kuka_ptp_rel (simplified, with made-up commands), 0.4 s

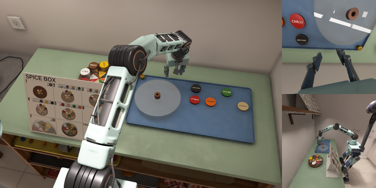R joints 4 61 -22 64 38 49 -56, 721 -145 99, 27 9 -96, -34 94 -1, 60. Torso joints 396. Base. Camera -153 -221 1043, 59 18 -79, 22 -97 -6

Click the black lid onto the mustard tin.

PTP_REL {A1 5.21, A2 7.62, A3 -5.76, A4 -11.05, A5 0.56, A6 5.80, A7 9.59}
SET_torso({t1 1.0})
